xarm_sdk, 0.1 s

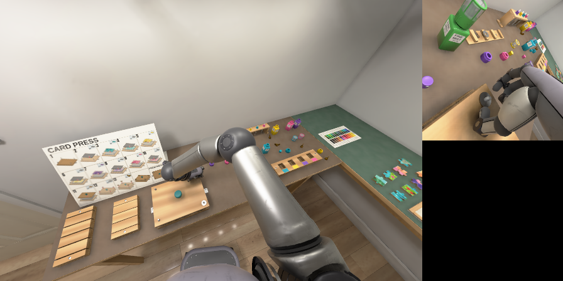R 459 40 852, 1 -1 -100, 51 -86 2, 20, tips 14 17 90, 14 62 92, 6 37 62, -8 34 55. Base. Head -5 49. Camera 129 -7 1494, 66 -6 -75, -9 -100 0
arm.set_servo_cartesian([459.2, 39.6, 851.7, 179.1, 0.1, 30.6])
arm.set_gripper_position(209)
arm.move_thumb(13.6, 16.9, 90.1)
arm.move_index(13.9, 61.9, 91.5)
arm.move_middle(5.6, 36.7, 61.8)
arm.move_ring(-8.1, 33.7, 55.2)
base.move(0.0, 0.0, 0.0)
head.move(-5.0, 48.7)

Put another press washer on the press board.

arm.set_servo_cartesian([466.6, 34.8, 879.1, 179.1, 0.1, 30.6])
arm.set_gripper_position(212)
arm.move_thumb(13.7, 16.2, 90.8)
arm.move_index(14.1, 62.3, 91.4)
arm.move_middle(5.6, 36.7, 61.2)
arm.move_ring(-8.1, 33.8, 55.3)
base.move(0.0, 0.1, 0.0)
